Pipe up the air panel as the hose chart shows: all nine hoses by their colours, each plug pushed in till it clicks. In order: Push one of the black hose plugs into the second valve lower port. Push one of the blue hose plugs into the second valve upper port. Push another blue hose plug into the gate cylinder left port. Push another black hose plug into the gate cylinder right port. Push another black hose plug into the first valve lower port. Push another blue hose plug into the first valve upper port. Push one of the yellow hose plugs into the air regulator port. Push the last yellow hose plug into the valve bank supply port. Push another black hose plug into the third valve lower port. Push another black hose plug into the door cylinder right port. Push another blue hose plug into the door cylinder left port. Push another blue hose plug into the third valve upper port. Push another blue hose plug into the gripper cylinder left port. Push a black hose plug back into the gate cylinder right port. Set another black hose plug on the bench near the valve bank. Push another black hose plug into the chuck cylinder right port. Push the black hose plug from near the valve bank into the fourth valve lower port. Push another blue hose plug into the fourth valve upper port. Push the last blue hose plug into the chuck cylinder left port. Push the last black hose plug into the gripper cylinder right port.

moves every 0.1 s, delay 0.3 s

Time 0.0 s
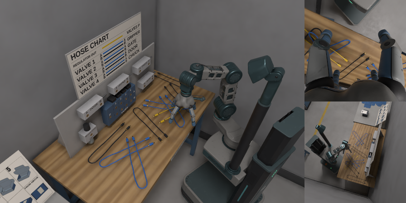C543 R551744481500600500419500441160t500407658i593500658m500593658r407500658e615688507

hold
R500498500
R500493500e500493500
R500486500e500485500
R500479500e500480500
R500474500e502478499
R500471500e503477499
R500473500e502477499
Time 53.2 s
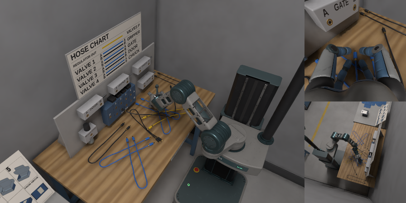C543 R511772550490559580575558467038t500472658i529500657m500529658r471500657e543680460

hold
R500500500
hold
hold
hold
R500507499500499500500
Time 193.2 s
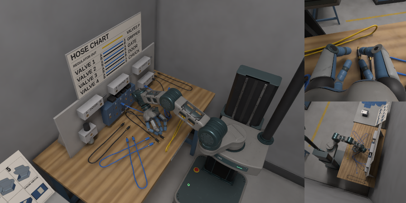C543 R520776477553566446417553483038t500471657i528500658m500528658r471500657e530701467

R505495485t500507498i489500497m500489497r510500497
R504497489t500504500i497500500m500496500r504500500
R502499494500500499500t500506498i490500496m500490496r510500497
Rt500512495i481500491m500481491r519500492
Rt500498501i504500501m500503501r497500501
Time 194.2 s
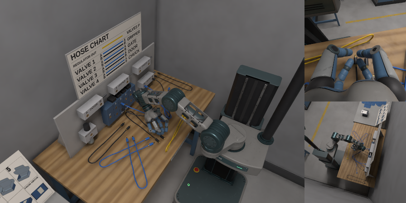C543 R521772470553565446417554484035t500472657i526500657m500526656r474500657e532697461

Rt500499500
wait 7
R500499500501497501500
R499499500501493502500
R499498499502488503500
R499498499503485504500
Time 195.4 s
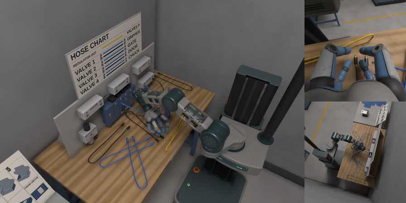C543 R521772470554566448417553481040t500470657i529500657m500529657r470500657e532696461

R499498499503484504500
R500498499502486504500
R500499500501494502500
R500500499500502500500
R499502500499508499500
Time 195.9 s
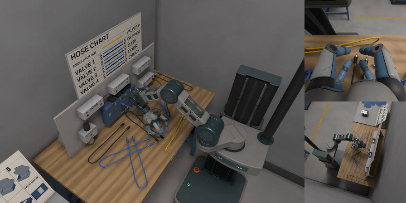C543 R521772470561571465421550464040t500470657i529500657m500529657r470500657e530682462

R498502501499511498500
R501502501499512497500
R502502501498510498500
R502502500498508499500e508529493
hold
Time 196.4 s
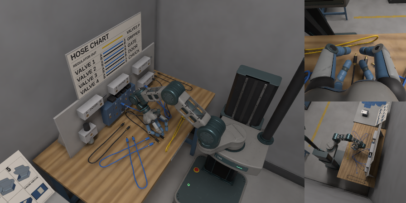C543 R521772470557569455418551475040t500470657i529500657m500529657r470500657e532690461

R500501499
hold
hold
hold
R499500502501499499500
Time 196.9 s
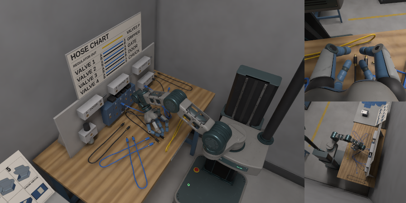C543 R521773470555568451417551479040t500470657i529500657m500529657r470500657e534697459

R498501504502498499500
R496502507502498498500
R495503509503498498500e493489516
R495503509503498499500e492484520
R496502507502498501500e493481524
R498501503501500502500e497481526
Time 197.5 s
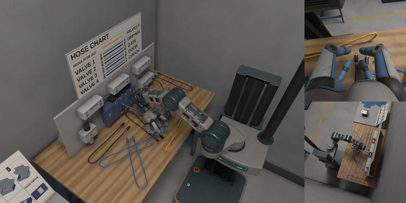C543 R520773472558568455419554478040t500470657i529500657m500529657r470500657e532694464

R501498500499502502500e502482528
R505496495498503502500e503482527
R507494492497504502500e505484524
R508493491496505501500e507489521
R508493493496504501500e506493516
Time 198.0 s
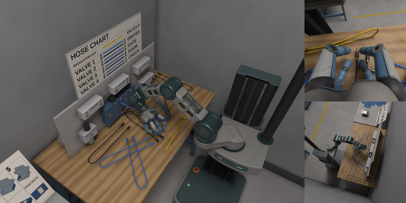C543 R518773474558570458419554478040t500470657i529500657m500529657r470500657e530684476

R506496496497503501500e504496510
R503499498
hold
hold
hold
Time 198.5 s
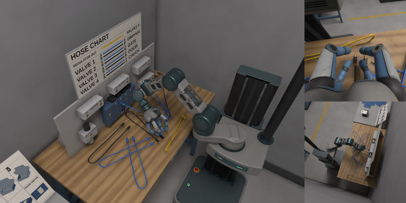C543 R521770470554569451417552481040t500470657i529500657m500529657r470500657e533680482

R501506500499500499500
R501512499499499499500
R500516499
R500515499
R500512500
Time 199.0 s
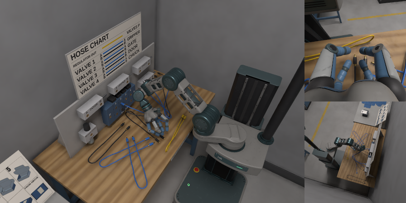C543 R521773470555568450417552480040t500470657i529500657m500529657r470500657e532682483

R500509500
R500507499
R500506500
R500506500m500502501
Rm500504502r496500502
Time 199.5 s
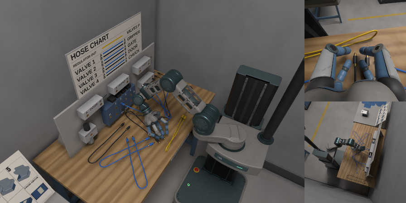C543 R521779470555568451417552479039t500470657i529500657m500528657r472500657e530684483

R499504499m500506502r493500502
Rt500505500i495500500m500500502r500500502
R500505499t500511500i489500500m500493502r507500502
R500505499t500511500i489500500m500493502r507500502
Rt500503500i497500500m500504502r496500502
R501505498t500501497i495500496m500496497r504500497
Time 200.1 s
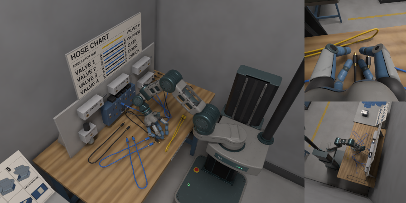C543 R521780470555568451417552479027t500475657i525500657m500521655r479500655e529685483

Rt500509493i483500489m500484489r516500489
Rt500518488i472500480m500472481r528500481
Rt500516490i475500482m500471480r529500480
R500502499t500510494i485500489m500472481r528500481
R500499499t500510495i486500491m500471481r529500481
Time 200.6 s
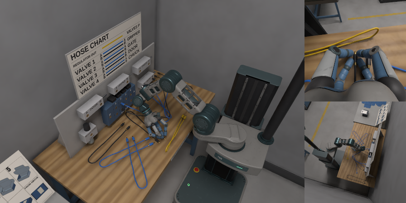C543 R521781470555568451417552479011t500488651i507500649m500518654r482500654e529685484

R500494499
R500485499
R500478500
R500477500i485500490
R501481500
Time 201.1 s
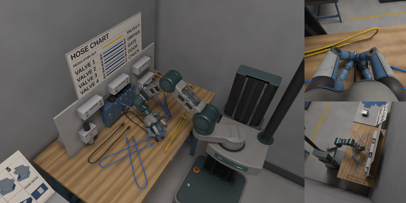C543 R521779469555568451417552479010t500489651i506500648m500518654r482500654e530683483

R501489500
hold
hold
hold
hold
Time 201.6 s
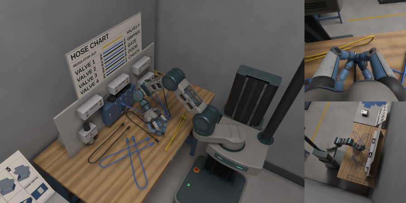C543 R521770469555568451417552480010t500489651i505500649m500518654r482500654e533681482

hold
hold
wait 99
R498497498500502500500
R496493496500506500500
R493489493500511500500
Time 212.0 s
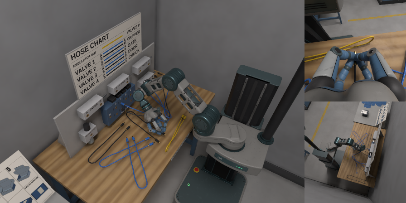C543 R521770469555568451417552480010t500489651i505500649m500518654r482500654e533681483

R492485490500515500500
R491482488499518500500
R490480487498519500500
R490480487498519500500
R489481488499519500500m500471481e514484503
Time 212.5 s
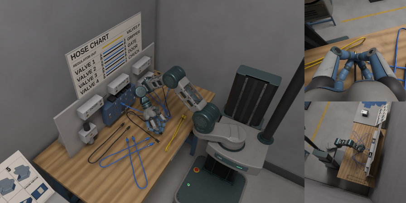C543 R517763465543569441415552498010t500489651i505500649m500518654r482500654e535680488

R488482489499519500500e515484501
R488482493499519500500
R487482493499519500500
R487482492499519500500
R487482493500519500500
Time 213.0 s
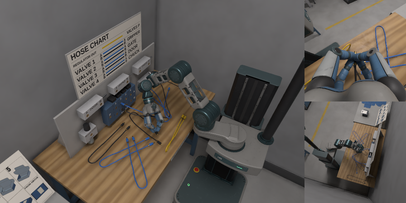C543 R509752459518568429420552529010t500489651i505500649m500518654r482500654e542672489

R487483494500518500500
R487483495500518501500
R486484497499518501500
R485488499499517500500t500512494i485500489m500470481r530500481
R482492501500517500500
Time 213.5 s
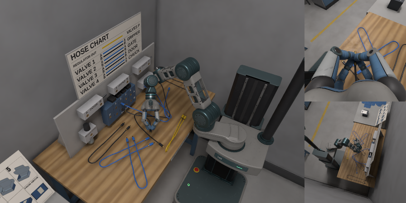C543 R502744455495568427433552553010t500489651i505500649m500517654r482500654e551664483

R479496503500518500500t500512493
R478498505500519500500i484500489m500469480r531500480
R478500506500518500500t500512493
R478500507501518501500i483500488
R479499508501519501500
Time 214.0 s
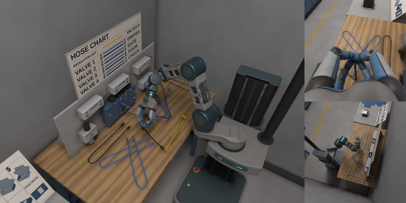C543 R491740456472567432454553571009t500489652i505500649m500517654r483500655e555660477

R479499508500519500500m500470479
R479500509500518500500t500513492r524500483
R479500509500518500500
R481500510501519501500m500469478
R482500511501519501500
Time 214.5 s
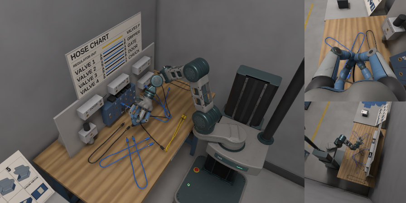C543 R479740461451568445480553583009t500489652i505500649m500517655r489500652e557658471

R483500512501519500500
R483500513500519500500
R484500513500519500500
R485501513501519500500
R488504512501519500500
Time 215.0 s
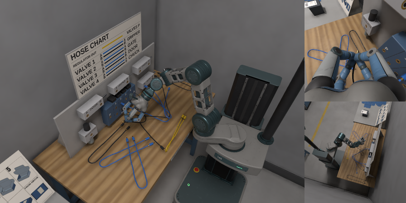C543 R468740468435567465509553585009t500489652i505500649m500517656r490500652e559657464

R492508511501519500500
R495513512500519500500
R498516511500518500500
R499517511501518500500
R500516511501519500500
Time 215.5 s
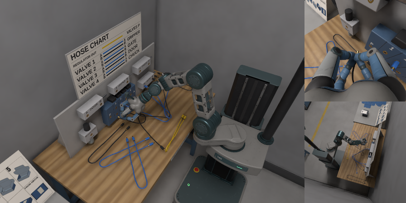C543 R462743475427567489538553576009t500489652i505500649m500517656r490500652e558656456

R500516511501519500500
R502517511500519499500
R503517511500519499500
R504517511501519500500
R503515511501518500500
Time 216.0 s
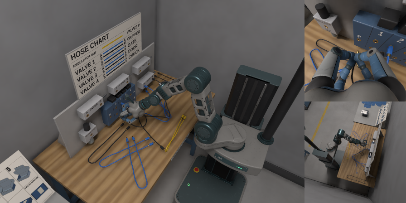C543 R462753483428568517563553557009t500489652i505500649m500517656r490500652e555658450

R502512512501518500500
R497509514501515500500
R492508514500511499500
R489507512500506499500
R490505508
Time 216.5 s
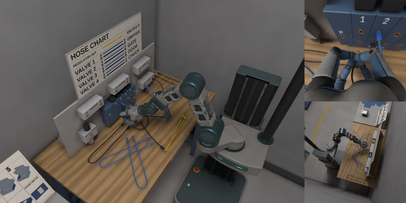C543 R463759490435567537576553538010t500489652i505500649m500518656r491500652e548662444

R494502504
hold
R500500500500501500500
hold
hold
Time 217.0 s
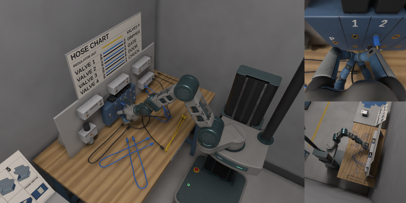C543 R459761494438568540578552534010t500489652i505500649m500518656r491500652e543665446

hold
R500500500
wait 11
R500500500500495501500
R499500501500491501500
R499500503501487501500
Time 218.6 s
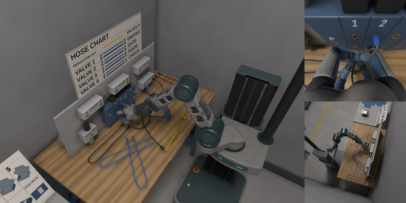C543 R459761494438568540579552533010t500489652i505500649m500518656r491500652e543665446

R499501501501484501500r522500484
R499500501500485502500
R499499501500488502500
R499499501500493501500
hold
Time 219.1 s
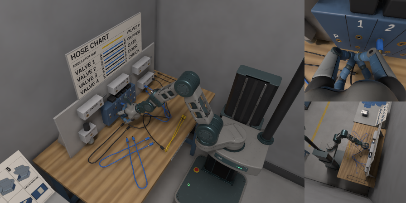C543 R458762494429566525567553552010t500489652i505500649m500518656r491500652e545664455

hold
hold
hold
hold
hold
hold
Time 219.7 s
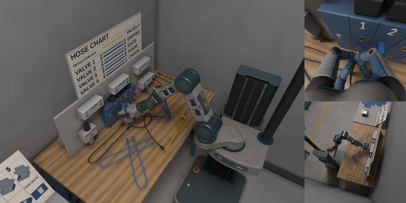C543 R458761494427565522564554555010t500489652i505500649m500518656r491500652e546664458

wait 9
R498500501498499495500
R495499502497499490500
R493498504498499491500
R494499502498499494500
R496501502499500496500t500514492i482500487m500467476r523500483
R497502502
R498503502500500500500
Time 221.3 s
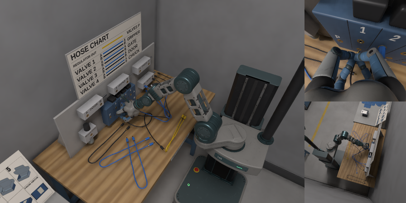C543 R456761495435574518569548554010t500489652i505500649m500518656r491500652e544664458

R498502502
R498500502m500474481r522500484
R498497501r523500484
R499495500t500494505i510500508m500504504r493500506
R500495500
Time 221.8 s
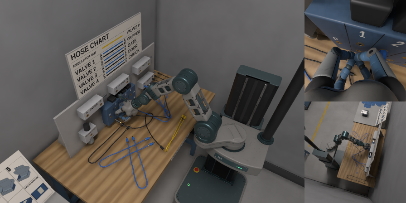C543 R455762496436575518570547554003t500489652i506500649m500511653r491500651e543665459

Rt500496504i509500507
Rt500504498i496500498m500491495r507500496
Rt500514493i480500488m500477487r522500487
Rt500502499i496500498m500496498r504500498
R500500500500500501500t500504498i491500495m500490495r509500495
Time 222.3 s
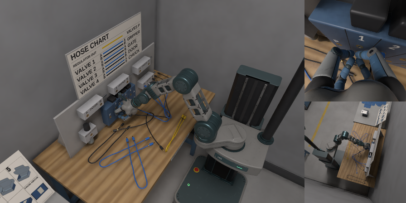C543 R454761496436575518570547554012t500484657i514500656m500515657r485500657e544665459

R499500500502500505500t500508495i485500491m500484490r515500491
R499499501503500509500t500508496i486500492m500486492r514500492
R497499503502500509500t500506497i489500494m500488493r512500494
R495499504502500507500t500505498r511500494
R495499504i490500495m500489494r510500494
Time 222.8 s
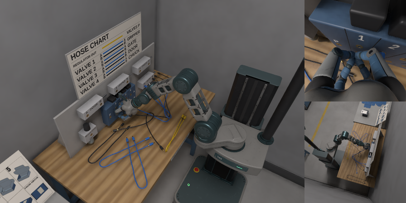C543 R454761496433571519568549555003t500488654i509500654m500510655r491500654e544665459

R495498503t500504498i492500496m500490495r509500495
R495499503i493500496m500491495r508500495
R496500502t500496502i504500503m500502501r497500502
R498500501t500496503i509500505m500505503r494500503
R499499500t500497502i504500503m500500501r499500501
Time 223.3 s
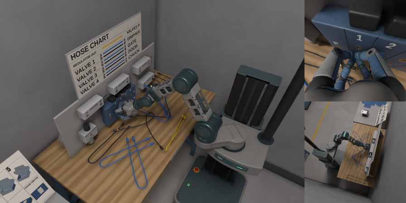C543 R453760497428566521564553555004t500488655i508500654m500511655r490500655e543666460

R499499500t500502499i498500499m500493497r505500497
Rt500504498i496500498m500491495r508500496
Rt500502499i499500499m500494497r505500498
Ri500500501m500496498r502500499
Rt500500501i501500501m500497499r501500500
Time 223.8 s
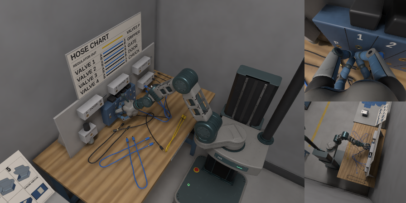C543 R453760497427565521564553556006t500487656i509500654m500512656r490500655e544666460

R500500500t500496501i505500502m500501500r497500501
R500500500t500490501i513500502m500509500r489500501
R501499499t500486501i518500502m500514500r484500501
R503499499t500487501i519500503m500513501r485500501
R504498498t500491501i519500504m500511501
R505498498t500497500i518500504m500505500
R503498498t500501500i517500504m500502500
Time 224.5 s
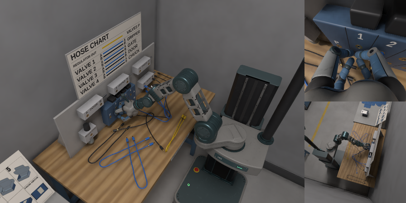C543 R454760496427565521564553556028t500476657i516500654m500522657r478500657e544665459

R501499500t500501500i514500503
Rt500501500i512500503m500499500
hold
hold
R503494500
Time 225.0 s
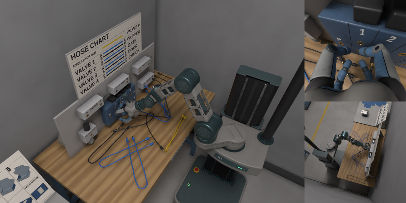C543 R456760495427565521564553556038t500471657i529500656m500529657r471500657e545664458

R507487497i511500504
R513478492
R517470488i504500502
R516466489i494500499
R512466493i491500498
R506473496i491500498
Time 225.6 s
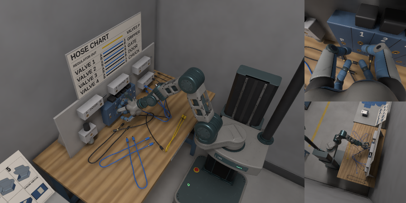C543 R461751492427565521564554556038t500472657i539500660m500528657r471500657e553659453

R502481499
R500490500i497500499
hold
hold
hold
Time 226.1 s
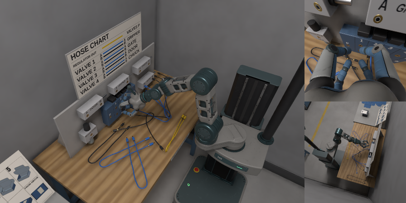C543 R464739490427565521564553556038t500472657i529500658m500528657r471500657e562655446

B504500500
B514500499
B529500499
B542500499
R498501498500500500500 B551500499
R499500499 B555500498
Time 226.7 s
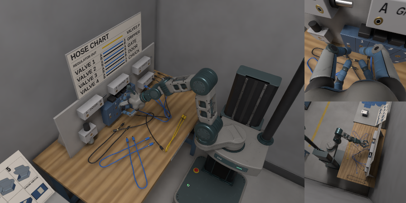C543 R461739486427565521564554555038t500472657i529500658m500528657r471500657e558655441

B555500498
B551500498
B542500498
B530500498
B515500499
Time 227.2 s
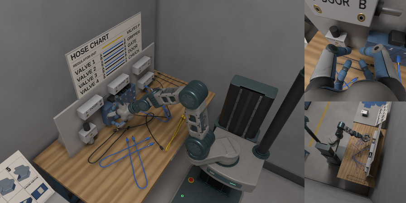C543 R447739464427565521564554555038t500472657i529500658m500528657r471500657e542655417

hold
hold
hold
hold
hold
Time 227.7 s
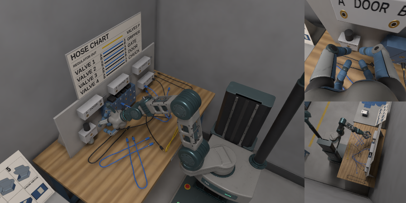C543 R441739456427565522564554555038t500472657i529500658m500528657r471500657e538655410

R496501495499501499500
R490504487499503497500
R481507477498505494500
R474509469497507491500
R470510464497509490500
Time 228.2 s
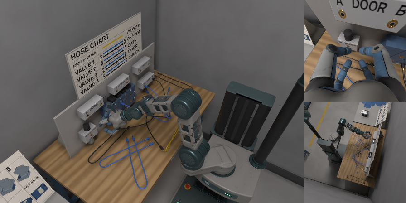C543 R439739453429567522566553553038t500472657i529500658m500528657r471500657e537656409

R469512462496510489500
R469514462496510489500
R471518465496510490500t500505500i495500500m500495500r505500500
R477524471496508492500
R483528478497507494500t500505500i495500500m500495500r505500500
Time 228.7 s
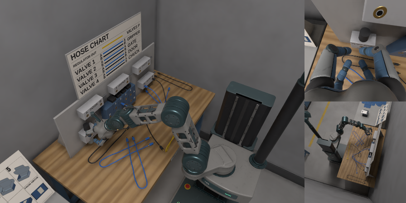C543 R426745437445579526581544539038t500472657i529500658m500528657r471500657e521662401

R489524488498504497500t500504500i495500500m500495500r505500500
R494517493499502499500t500503499i495500498m500495498r505500498
R498508497t500510495i485500493m500485493r515500493
Rt500503499i495500498m500495498r505500498
Rt500506498i490500496m500490496r510500496
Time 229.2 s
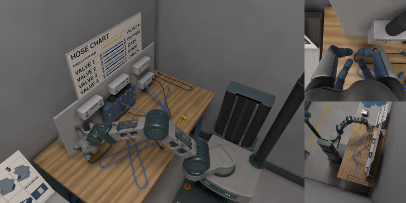C543 R416758425458587527590535526023t500479657i521500657m500521657r478500657e508673397

Rt500508496i487500493m500488493r512500493
R500501501t500496503i507500504m500507504r493500504
R500508501t500493504
R500518501
R500528501
